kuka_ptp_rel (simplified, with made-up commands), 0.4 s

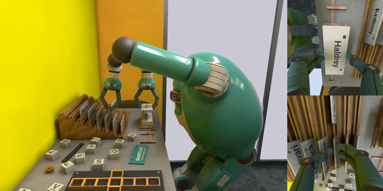R joints 125 49 -82 107 94 -84 -92, 482 -31 116, 16 -1 -99, -99 5 -16, 12, tips 0 -15 145, 12 14 147, -12 14 147. L joints 134 30 -83 118 -75 78 111, 293 -67 104, 0 1 -100, 100 -8 0, 54, tips 0 36 146, 12 -35 146, -12 -35 147. Torso joints 385. Base. Camera 367 946 414, -5 -97 -24, -100 6 -1

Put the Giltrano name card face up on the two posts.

R: PTP_REL {A1 -1.89, A2 -0.59, A3 -0.92, A4 -0.20, A5 -2.19, A6 1.33, A7 0.12}
R: GRIP(11.5)
L: PTP_REL {A1 -0.80, A2 -0.38, A3 -0.99, A4 0.31, A5 -1.41, A6 -0.77, A7 0.80}
L: GRIP(51.4)
